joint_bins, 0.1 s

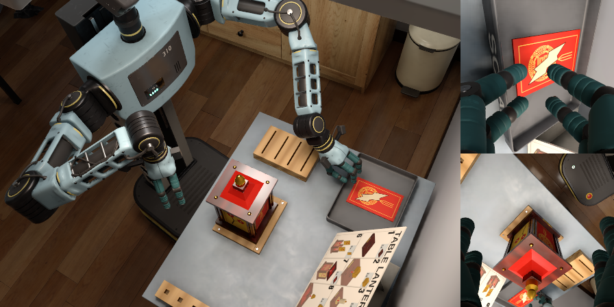R joints 113 64 -82 121 114 -108 -82, 365 -230 327, 0 0 -100, -81 59 0, 112, tips 19 -66 131, 19 66 131, -19 66 131, -19 -66 131. L joints 94 26 -122 80 -127 49 87, 664 167 73, 63 11 -77, 76 12 64, 17, tips 19 17 131, 19 -17 131, -19 -17 131, -19 17 131. Torso joints 672. Base. Camera 889 -453 1317, -39 32 -86, 77 63 -11

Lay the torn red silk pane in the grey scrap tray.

128 128 128 128 128 128 128 255 128 128 128 128 128 128 128 128 128 128 128 128 135 134 130 139 131 134 127 55 128 133 128 128 124 128 128 123 128 128 133 128 128 128 128 128
